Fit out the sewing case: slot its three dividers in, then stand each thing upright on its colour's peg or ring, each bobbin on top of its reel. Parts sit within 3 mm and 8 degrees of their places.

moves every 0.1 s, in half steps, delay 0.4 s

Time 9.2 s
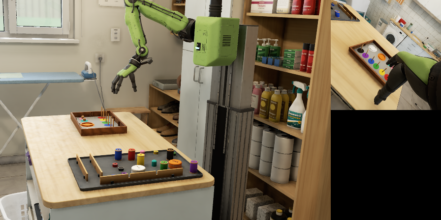C514 R451607769500600500420500440096t515488623i521606624m504606625r487607622e453494814

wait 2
Ri501500500r500489501
Ri502500500m501500500r500458494
Rm502500500r502437467
Rm502500500r503449447
Ri501500500r502477457
Rr501496479
Rr500499493
Rr500500495
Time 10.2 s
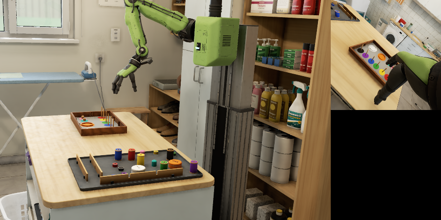C514 R451607769500600500420500440096t515488623i523605624m505606625r488563614e453494814

B500500503
B499500510
Rr500500499 B499500520
R500500498 B499500530
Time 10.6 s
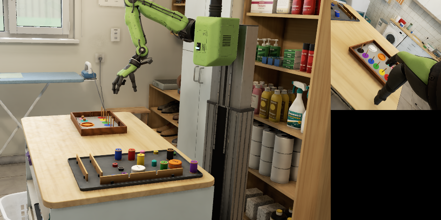C514 R451607769500600500420500440096t515488623i524605624m506606625r490540570e453494814

B498500540
R501500496 B497500549
B497500556
B497500563
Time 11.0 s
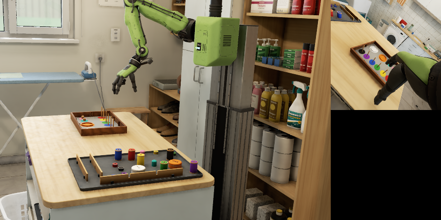C514 R452607766500600500422500437096t515488623i524605624m506606625r490540566e453494811

B496500569
R500500498 B496500573
B496500577
B496500580
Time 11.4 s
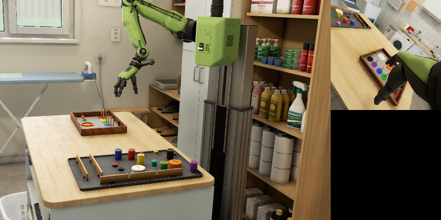C514 R456607750500600500431500427096t515488623i524605624m506606625r490540566e450494794

B495500581
B495500581
B496500580
B496500577
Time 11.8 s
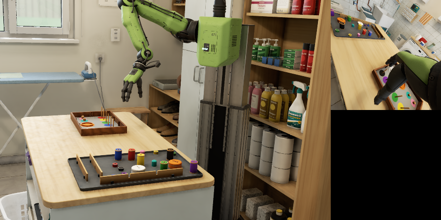C514 R467607727500600500449500414096t515488623i524605624m506606625r490540566e452494769

B496500573
B496500568
B497500562
B497500554
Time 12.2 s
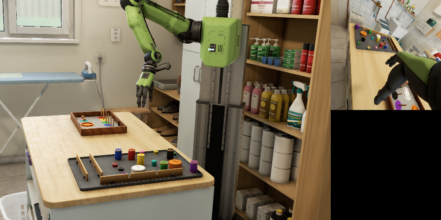C514 R484607705500600500471500404096t515488623i524605624m506606625r490540566e460494742

B497500546
B497500537
R498500502 B498500528
B499500518
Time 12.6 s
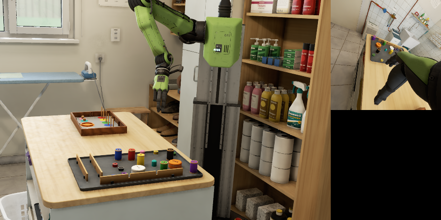C514 R503607690500600500491500400096t515488623i524605624m506606625r490540566e472494721

B500500509
B505500508
B514500519
B525501535
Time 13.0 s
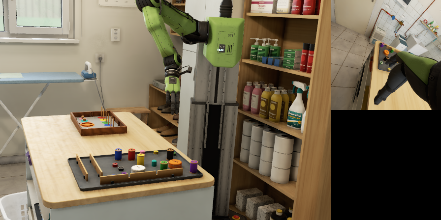C514 R515607684500600500503500400096t515488623i524605624m506606625r490540566e480494710

B535502550
B543502560
R506502493 B547503566
B548503568
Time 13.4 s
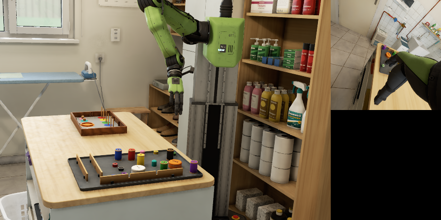C514 R519606680500600500507500400096t515488623i524605624m506606625r490540566e483494705

B546503565
B541502558
R499498504 B533502548
B524501534
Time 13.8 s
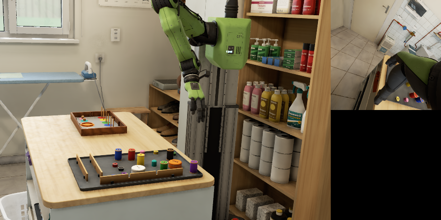C514 R541607653500600500525500403096t515488623i524605624m506606625r490540566e502494673

B512501517
R494496507
R492496506
hold
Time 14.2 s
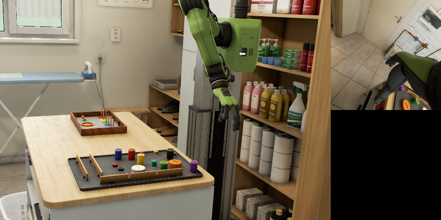C514 R569607632500600501542501409096t515488623i524605624m506606625r490540566e526494644

hold
hold
hold
hold
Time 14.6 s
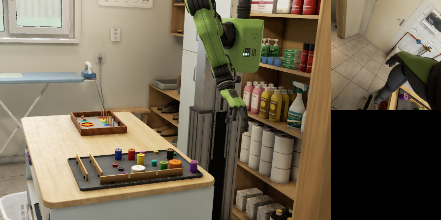C514 R573607630500600500544500410096t515488623i524605624m506606625r490540566e530494640

hold
hold
R501500496t500501500i500499500m500499500 B500500500
R502496480498500498500t500509501i500488501m500491500
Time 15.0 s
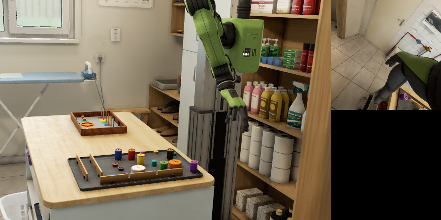C514 R573607629500600500544500410096t515488623i524605624m506606625r490540566e529494640

R503488458497498495500t500512501i500485501m500488500
R500476426497498493500t500514501i500487500m500488500
R496466399496496489500t500512500i500489500m500488500
R486458382499496487500t500512500i500488500m500488500
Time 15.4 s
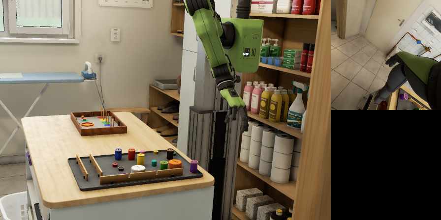C514 R573607629500600500544500410096t515488623i524605624m506606625r490540566e529494640

R470454378501496488500t500513500i500487500m500488500
R450454384501498488500t500513500i500488500m500488500
R432456394503498488500t500511500i500488500m500488500
R413460404505498489500t500509500i500488500m500488500
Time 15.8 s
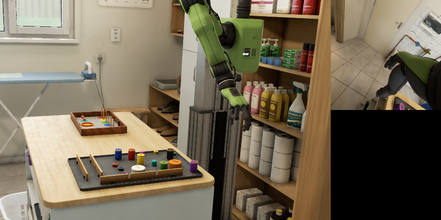C514 R574602614506600498546496411071t515503624i524588625m506592625r490540566e524491643

R400462418504500491500t500509500i500495500m500488500
R388466432504502491500t500508500i500496500m500495500
R381468446504504491500t500504500m500496500
R375470461502504492500t500499500i500499500
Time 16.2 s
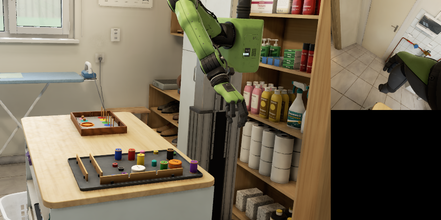C514 R564592589515599500547493412041t515518624i524572625m506576625r490540566e513493647

R370474475501506494500t500504499i500497499m500496499r500500499
R367478488503506495500t500502500i500499500m500499500r501500500
R368482503503506495500t500504499i500498499m500498499r500500499
R373490518503506495500t500507498i499497499m500497499r500501498
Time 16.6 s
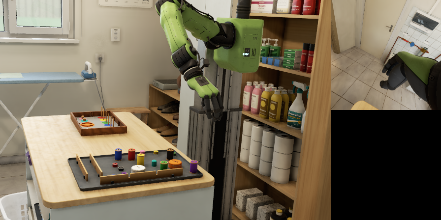C514 R541585573522597504546493411023t515527625i524565626m506566626r490540566e503500651

R385498529503506495500t499500500i500501500m500501500r500500501
R415504530505506497500t500498501r500500501
R446504523504504499500
R477502511
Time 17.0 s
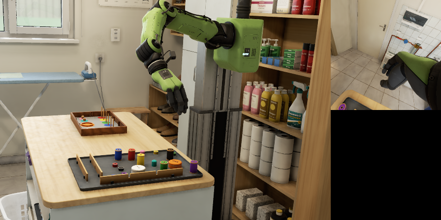C514 R512579570528596504542492410019t515529624i524563625m506564625r490540566e495508655

R495500503
R502500500500500500500
hold
hold
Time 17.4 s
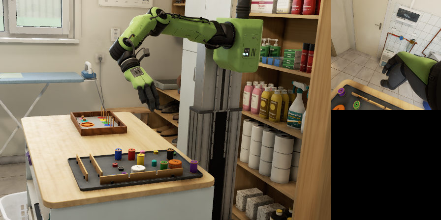C514 R493580576531595506538493408019t515530624i524564625m506564625r490540566e490515659

R500506500e500506500
R500516498e500516500
R500528498e500528500
R500538498e500538500
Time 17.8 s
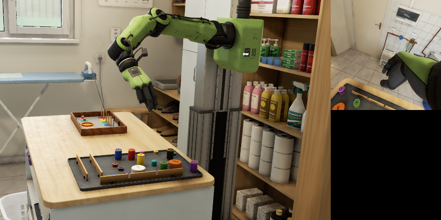C514 R492580576531595506538493408020t515529624i524564625m506564625r490540566e490515659

R500548500e500544500
R500556500e498548502
R500554500e498546502
R500548500e500546500
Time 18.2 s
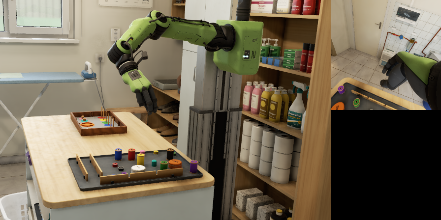C514 R492583576531595506538493408020t515529624i524564625m506564625r490540566e490519659

R500548498e500544500
R500546498e500544500
R500544498e500544500
R500544498e500544500
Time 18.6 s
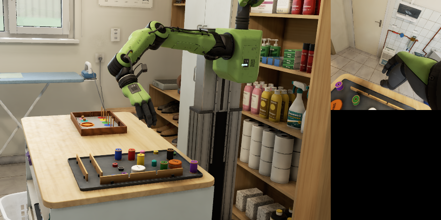C514 R492595576531595506538493408020t515529624i524564625m506564625r490540566e490529659

R500542498e500544500
R500544500e500544500
R500546500e500544500
R500546500e500544500
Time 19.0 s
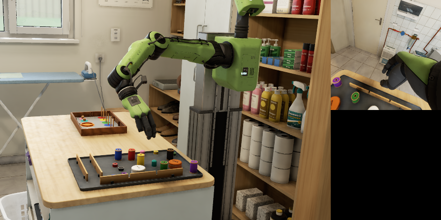C514 R492605576531595506538493408020t515529624i524564625m506564625r490540566e490539659

R500546498e500544500
R500542498e500544500
R500532498e502540498
R498520500e502528498
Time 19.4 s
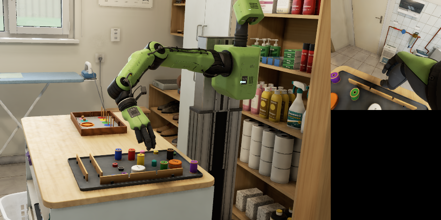C514 R492615576531595506538493408020t515529624i524564625m506564625r490540566e490549659

R500508500
hold
hold
hold
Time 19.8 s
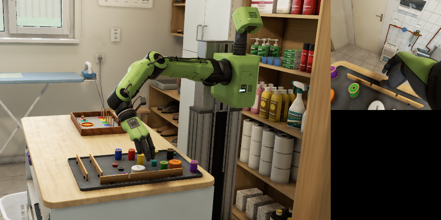C514 R492624576531595506538493408020t515529624i524564625m506564625r490540566e490559659

hold
hold
hold
hold
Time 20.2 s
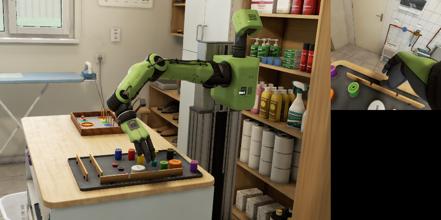C514 R492624576531595506538493408020t515529624i524564625m506564625r490540566e490560659

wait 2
R498512502500500502500
R498526502499502506500
R496536501496502507500
R496542501496502509500
R497546503495502511500
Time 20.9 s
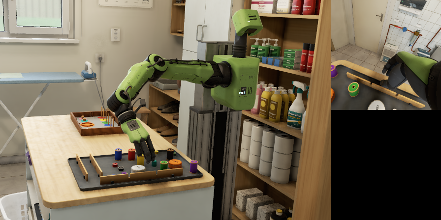C514 R492625576531595506538493408020t515529624i524564625m506564625r490540566e490560659

R500544502495500511500
R502534500496500509500
R502526500496500507500
hold
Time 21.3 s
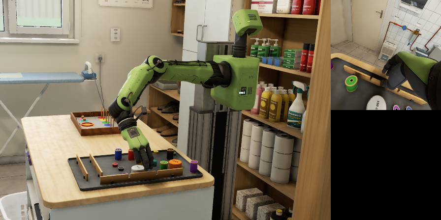C514 R491633576525597503537493407020t515529624i524564625m506564625r490540566e489562659

R500504500
hold
hold
Rt500506500i500496500m500496500
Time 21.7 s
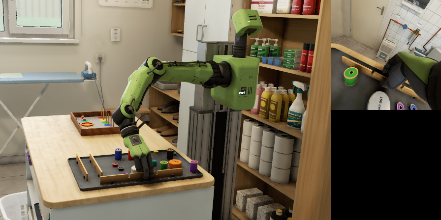C514 R491640576519598500538493408020t515529624i524564625m506564625r490540566e489563660

hold
Ri500496500m500495500
Rt500501500i500496500m500495500
Rt500499500i500496500m500495500
Ri500496500m500495500
Ri500496500m500495500
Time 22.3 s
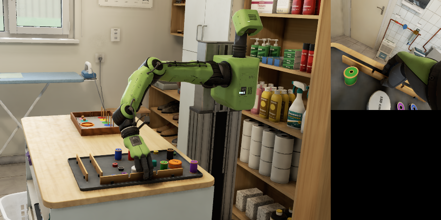C514 R491640576519598500537493408012t515534625i524561625m506561625r490540566e488563660

Ri500496500m500495500
Ri500495500m500496500
Rt500503500i500499500m500500499
Rt500508498i499498499m500498499r500500499
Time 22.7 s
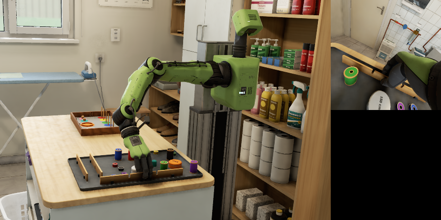C514 R491640576519598500537493408008t515533625i524556625m506555625r490540566e488563660

Rt501512497i499498499m500497498r500500497
R500494500502500500500t501510497i499497499
R500486498504498499500m500496498r500500497
R500468498507496497500r500500497
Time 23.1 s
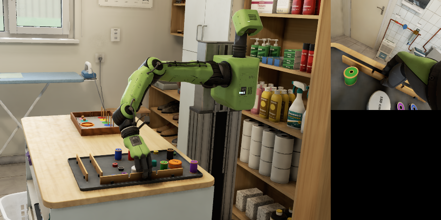C514 R491640576519598500537493408004t515533625i524552625m506552625r490540566e488563660

R500448498512494494500m499495498
R501430496515494495500r500500497
R501418496519496498500
R502426498518496500500m500496498r500501497
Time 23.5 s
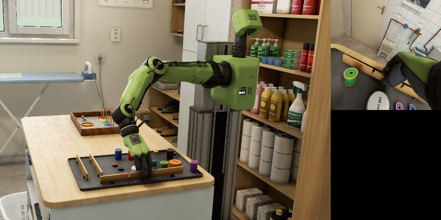C514 R491638576520598502538495408001t515536624i523553625m506552625r490540562e489563659

R502444498514498501500
R500468500
Rt500508498r500501498
hold
